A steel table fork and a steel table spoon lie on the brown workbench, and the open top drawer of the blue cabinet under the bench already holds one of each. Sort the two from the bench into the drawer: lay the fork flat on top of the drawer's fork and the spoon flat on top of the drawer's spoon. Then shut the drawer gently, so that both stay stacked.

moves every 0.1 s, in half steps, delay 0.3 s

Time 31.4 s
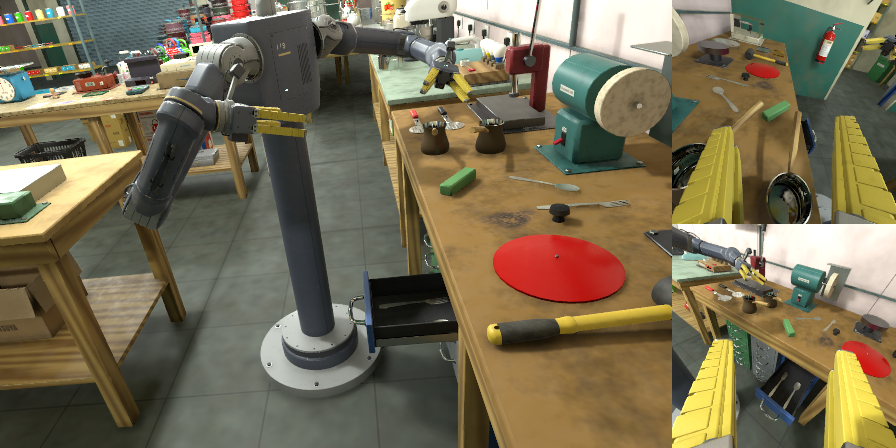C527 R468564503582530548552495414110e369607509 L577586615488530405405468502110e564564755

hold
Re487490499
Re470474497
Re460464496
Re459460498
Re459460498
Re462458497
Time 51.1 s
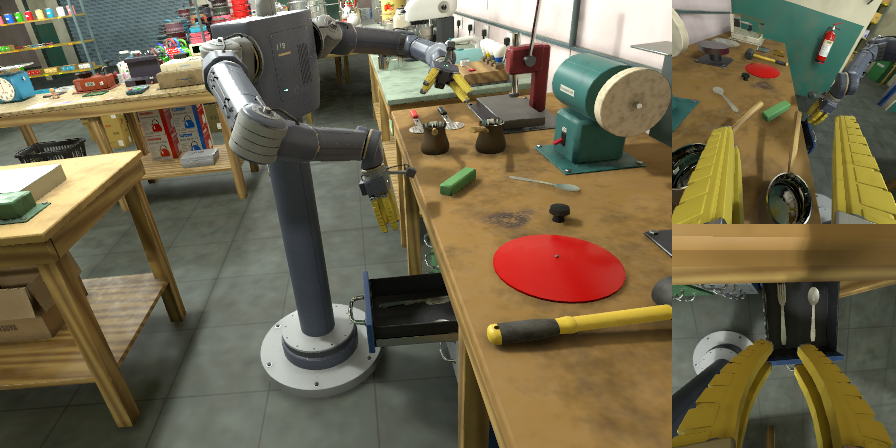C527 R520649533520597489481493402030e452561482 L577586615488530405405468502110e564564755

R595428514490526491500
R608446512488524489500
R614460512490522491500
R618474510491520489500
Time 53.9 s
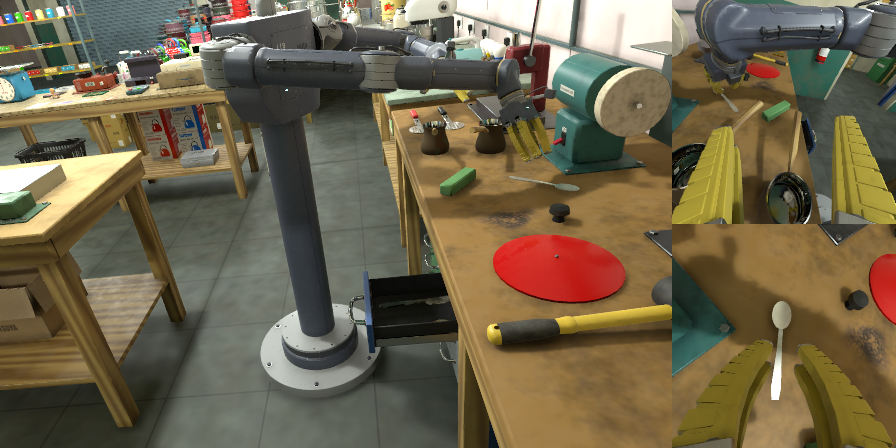C527 R620619539528582450426485435030e521553552 L577586615488530405405468502110e564564755

R497528494e500510503
R500520500
R500514500
hold
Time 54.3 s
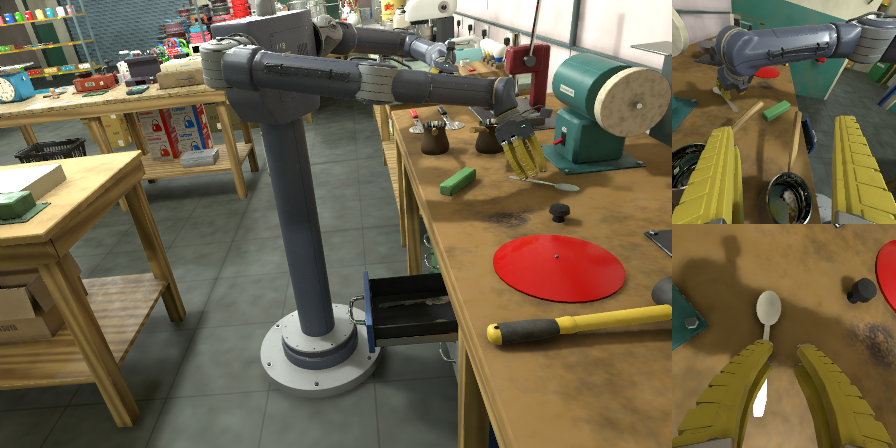C527 R617629535528582450426485434030e519558548 L577586615488530405405468502110e564564755

hold
R501504499
R509504487500498500500
R517504475500494500500
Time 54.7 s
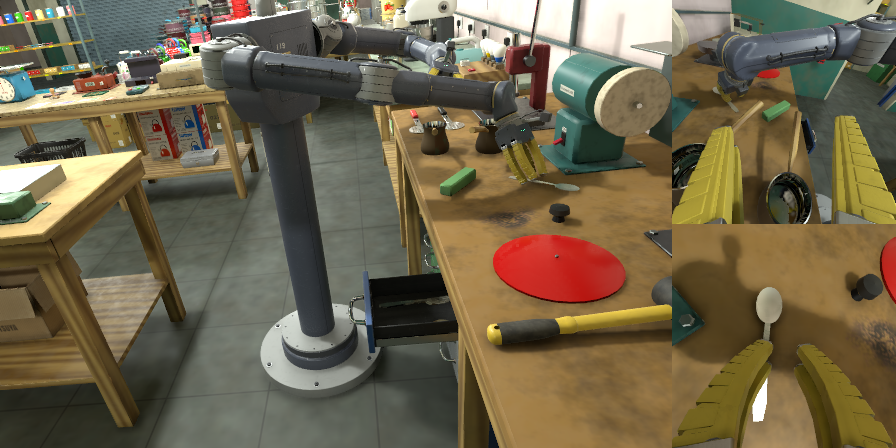C527 R617630535528582450426485434030e519559549 L577586615488530405405468502110e564564755

R514502467500484500500
R506502464499470501500
R500502462497462500500
R499502466499460499500
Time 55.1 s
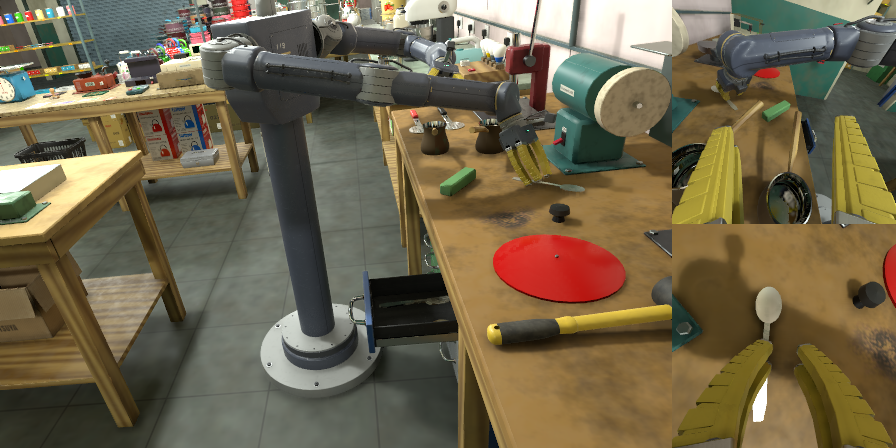C527 R620630531531582452430486430030e519559549 L577586616488530405405468502110e564564755

R497504468500460500500
R497504468500458500500
R496504469500458500500
R492504471500460500500e466498445
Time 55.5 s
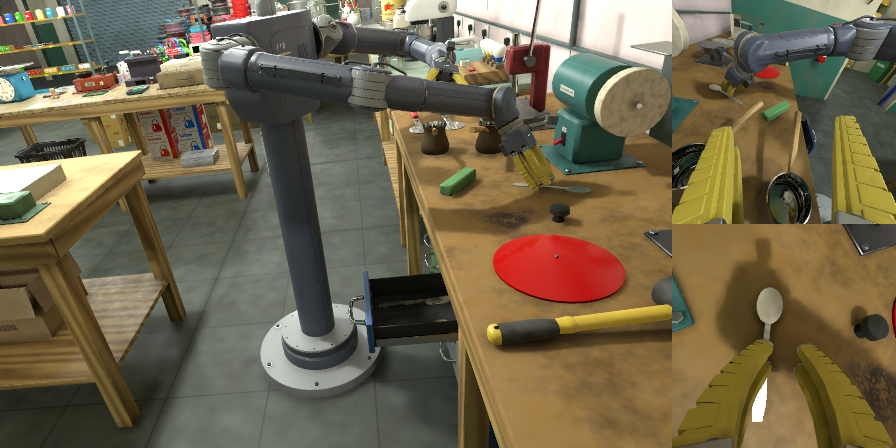C527 R620630524543582462453485413030e513558533 L577586615488530405405468502110e564564755

R483504471500460500500
R473502473500460500500
R450504481500470500500
R426504492500484500500
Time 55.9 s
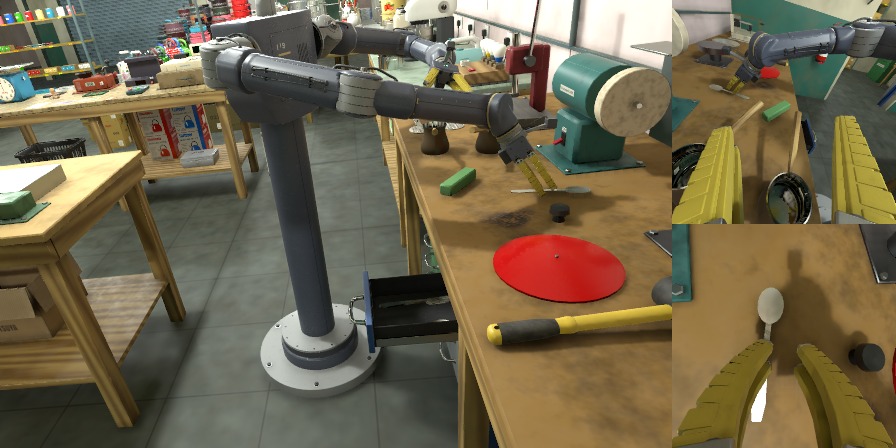C527 R619630519552582475477485404030e507558524 L577586615488530405405468502110e564564755

R414504497500492500500
R411504500
R411504500
R412504501
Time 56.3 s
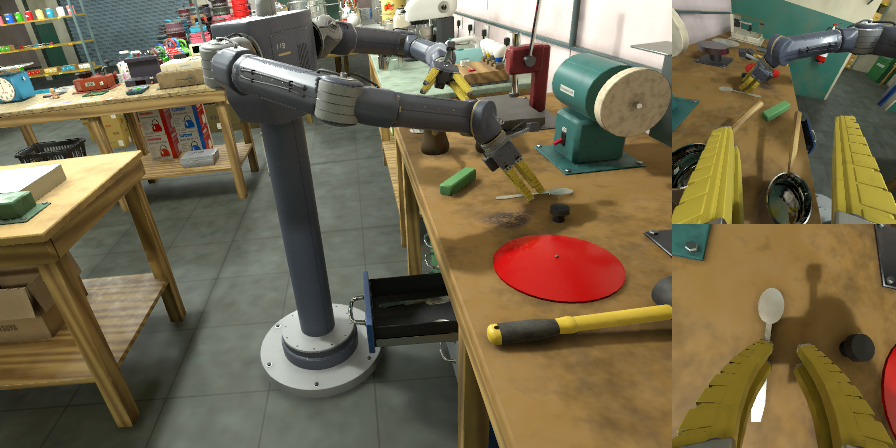C527 R604630515556582485495485401030e491556504 L577586615488530405405468502110e564564755

R412504501
R411504502
R409504501
R409504501
